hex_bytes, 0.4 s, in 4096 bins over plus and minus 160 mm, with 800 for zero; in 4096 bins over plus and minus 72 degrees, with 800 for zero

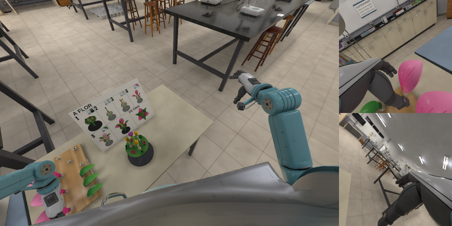R 294 391 425, -2 88 47, -5 -47 88, 96, tips 15 -12 123, 21 106 124, 4 106 125. L -469 688 -16, -18 97 -16, -64 1 77, 74, tips 15 -3 124, 22 -91 125, 4 -91 125. Base. Head -13 53. Camera 1537, 0 80 60, 100 0 0

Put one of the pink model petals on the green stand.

80080080080080080000080080080080080080080080080083580781B800800800395800800800800800800800800800800800800800800
